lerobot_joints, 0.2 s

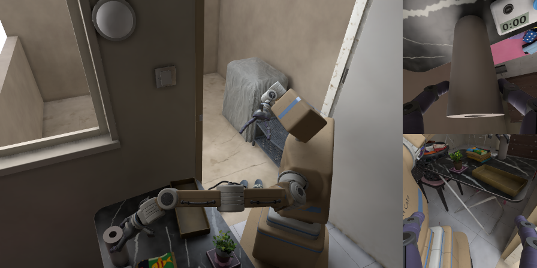R joints 90 52 -28 145 -61 25 -145, 288 -80 887, 6 88 -47, 99 -13 -10, 126, tips 0 -74 146, 0 74 147. L joints -41 137 21 46 -33 29 40, 632 640 800, 61 21 -76, -32 95 0, 64, tips 0 46 146, 0 -35 146. Torso joints 193. Camera 122 1077 1742, 29 -74 -60, -93 -38 1
{"right_j1.pos": 90.1, "right_j2.pos": 52.1, "right_j3.pos": -27.5, "right_j4.pos": 144.7, "right_j5.pos": -61.4, "right_j6.pos": 24.7, "right_j7.pos": -145.0, "right_grip.pos": 100, "right_thumb_x.pos": 0.0, "right_thumb_y.pos": -74.4, "right_thumb_z.pos": 146.1, "right_index_x.pos": 0.0, "right_index_y.pos": 73.6, "right_index_z.pos": 146.7, "left_j1.pos": -40.8, "left_j2.pos": 137.2, "left_j3.pos": 20.6, "left_j4.pos": 45.9, "left_j5.pos": -32.7, "left_j6.pos": 29.1, "left_j7.pos": 40.2, "left_grip.pos": 51, "left_thumb_x.pos": 0.0, "left_thumb_y.pos": 45.9, "left_thumb_z.pos": 145.7, "left_index_x.pos": 0.0, "left_index_y.pos": -35.0, "left_index_z.pos": 146.0, "t1.pos": 193.2}

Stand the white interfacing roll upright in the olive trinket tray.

{"right_j1.pos": 90.0, "right_j2.pos": 52.1, "right_j3.pos": -27.5, "right_j4.pos": 144.7, "right_j5.pos": -61.4, "right_j6.pos": 24.7, "right_j7.pos": -145.0, "right_grip.pos": 100, "right_thumb_x.pos": 0.0, "right_thumb_y.pos": -74.4, "right_thumb_z.pos": 146.1, "right_index_x.pos": 0.0, "right_index_y.pos": 73.6, "right_index_z.pos": 146.8, "left_j1.pos": -39.2, "left_j2.pos": 139.3, "left_j3.pos": 19.2, "left_j4.pos": 42.8, "left_j5.pos": -34.2, "left_j6.pos": 33.4, "left_j7.pos": 39.6, "left_grip.pos": 39, "left_thumb_x.pos": 0.0, "left_thumb_y.pos": 34.6, "left_thumb_z.pos": 144.8, "left_index_x.pos": 0.0, "left_index_y.pos": -19.2, "left_index_z.pos": 143.1, "t1.pos": 193.3}
